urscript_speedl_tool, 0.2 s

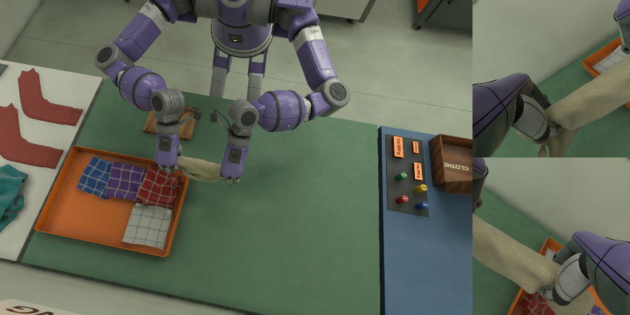R -175 800 293, 2 100 -8, -18 -7 -98, 7, tips 15 26 124, 23 48 125, 5 47 126, -12 46 121. L -12 799 263, -5 100 -7, 18 8 98, 1, tips 17 -35 124, 20 -53 126, 3 -49 127, -13 -47 122. Base. Camera 971, 2 93 38, 100 -2 0

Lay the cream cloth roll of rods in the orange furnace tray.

speedl(in_tool([0.000, 0.000, 0.000, 0.00, 0.00, 0.00]), a=5) # right
rq_move(255) # right
set_thumb([0.000, 0.000, 0.000]) # right
set_index([0.000, 0.000, 0.000]) # right
set_middle([0.000, 0.000, 0.000]) # right
set_ring([0.000, 0.000, 0.000]) # right
speedl(in_tool([0.000, 0.000, 0.000, 0.00, 0.00, 0.00]), a=5) # left
rq_move(255) # left
set_thumb([0.000, 0.000, 0.000]) # left
set_index([0.000, 0.000, 0.000]) # left
set_middle([0.000, 0.000, 0.000]) # left
set_ring([0.000, 0.000, 0.000]) # left
set_base([0.006, -0.029, 0.00])
